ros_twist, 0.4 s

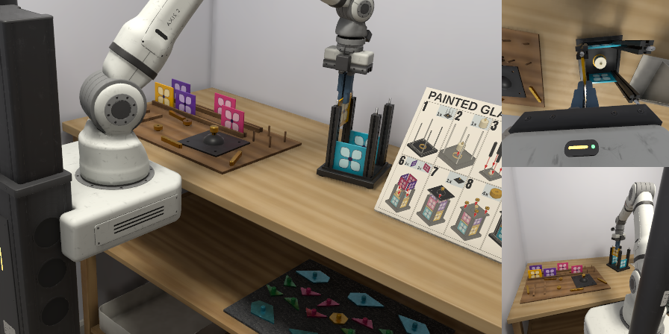R 601 -204 194, 0 0 -100, 23 -97 0, 3. Base. Camera -669 -1005 626, 70 60 -39, 67 -74 6

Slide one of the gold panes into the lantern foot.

twist: {linear: {x: 0.000, y: -0.001, z: -0.191}, angular: {x: 0.00, y: 0.00, z: 0.00}}
gripper: {position: 0.000}
cmd_vel: {linear: {x: 0.000, y: 0.000}, angular: {z: 0.000}}
